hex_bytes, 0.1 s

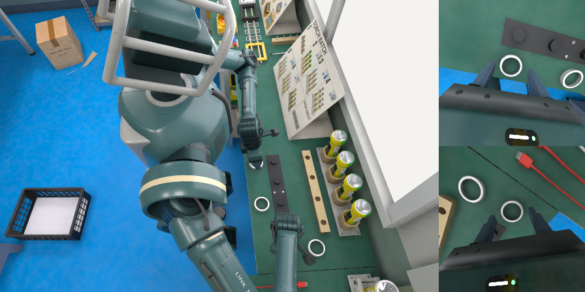R 156 958 179, 12 99 -11, -67 0 -75, 68. L 81 958 515, 17 98 1, 6 0 -100, 68. Base. Camera 1007, -6 86 51, 100 7 0

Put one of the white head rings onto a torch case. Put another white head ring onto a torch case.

7F580384080080080062A7F180084C800800800629800800800
